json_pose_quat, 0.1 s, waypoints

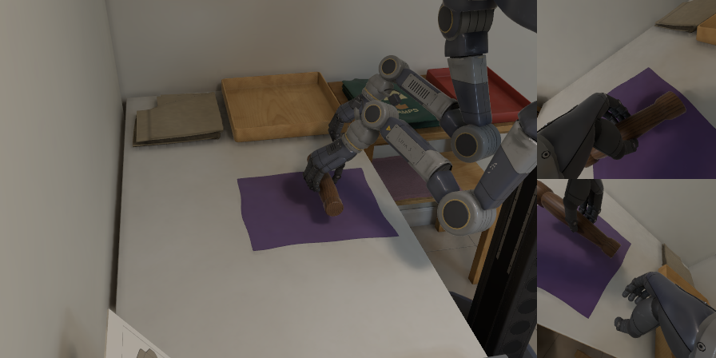R 304 -322 72, 0 0 -100, 100 -3 0, 40, tips 15 19 125, 21 74 126, 4 74 125, -12 75 122, -27 77 109. L 427 -141 76, -1 -14 -99, -100 4 0, 37, tips 15 -19 124, 21 -71 125, 5 -72 125, -12 -73 122, -28 -71 109. Base. Camera 777 988 912, -15 -80 -58, -98 18 0
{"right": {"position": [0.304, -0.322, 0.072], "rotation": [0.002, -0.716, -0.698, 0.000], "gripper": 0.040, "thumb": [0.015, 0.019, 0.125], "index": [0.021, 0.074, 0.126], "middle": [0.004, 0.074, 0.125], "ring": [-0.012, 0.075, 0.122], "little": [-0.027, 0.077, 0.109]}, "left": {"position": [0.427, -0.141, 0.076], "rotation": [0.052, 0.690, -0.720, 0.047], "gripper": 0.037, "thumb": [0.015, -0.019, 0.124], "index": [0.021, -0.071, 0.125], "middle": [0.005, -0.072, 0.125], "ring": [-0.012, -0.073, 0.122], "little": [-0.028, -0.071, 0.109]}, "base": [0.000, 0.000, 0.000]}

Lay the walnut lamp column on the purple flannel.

{"right": {"position": [0.300, -0.322, 0.073], "rotation": [-0.001, -0.716, -0.698, -0.003], "middle": [0.004, 0.075, 0.125], "ring": [-0.012, 0.074, 0.122]}, "left": {"position": [0.424, -0.141, 0.078], "rotation": [0.051, 0.690, -0.721, 0.049], "gripper": 0.023, "thumb": [0.014, -0.037, 0.120], "index": [0.021, -0.061, 0.124], "middle": [0.004, -0.067, 0.124], "ring": [-0.012, -0.072, 0.122], "little": [-0.028, -0.070, 0.109]}}
